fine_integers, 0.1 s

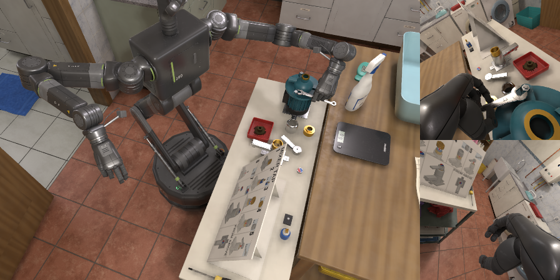R 262 -471 1046, 10 -11 -99, 98 -16 12, 35, tips 15 22 125, 24 72 126, 6 72 125, -10 40 66, -21 39 60. L 493 358 956, -22 -5 -97, -41 91 4, 2, tips 17 -34 106, 19 -57 109, 7 -45 63, -10 -43 56, -22 -42 51. Base. Camera 876 -569 1976, -44 37 -82, 69 72 -4
26222,-47092,104588,22846,19240,110,3535,1501,2166,12457,2364,7210,12575,625,7191,12505,-979,4012,6619,-2111,3868,5974,49324,35793,95602,6141,-28496,113,164,1653,-3425,10617,1904,-5708,10931,670,-4469,6287,-978,-4282,5642,-2158,-4176,5127,0,0,0

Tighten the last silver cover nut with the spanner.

26231,-47087,104588,22841,19235,125,3559,1518,2115,12455,2362,7215,12573,622,7118,12499,-983,4018,6616,-2084,3863,5979,49123,35818,95608,6255,-28473,119,0,1853,-4125,10317,2019,-4917,10446,667,-4441,6325,-988,-4295,5622,-2128,-4177,5121,11,-3,-2
